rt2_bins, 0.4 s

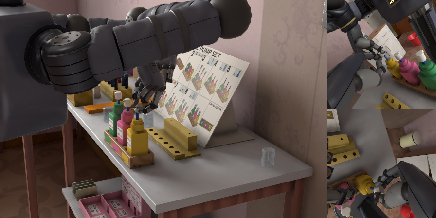R 351 -97 989, -26 35 -90, 17 -90 -40, 11, tips 15 32 124, 24 57 126, 6 59 126, -10 42 58, -21 41 52. L 459 -31 983, -32 -20 -93, 78 50 -38, 0, tips 33 -78 95, 29 -110 121, 5 -41 64, -10 -38 59, -22 -37 55. Base. Camera -430 -1013 1413, 65 68 -34, 73 -68 1

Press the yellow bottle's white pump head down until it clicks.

0 128 130 127 128 128 128 255 128 128 128 128 128 128 128 128 128 128 128 128 128 128 128 128 128 128 128 128 128 255 128 128 128 128 128 128 128 128 128 128 128 128 128 128 128 128 128 128
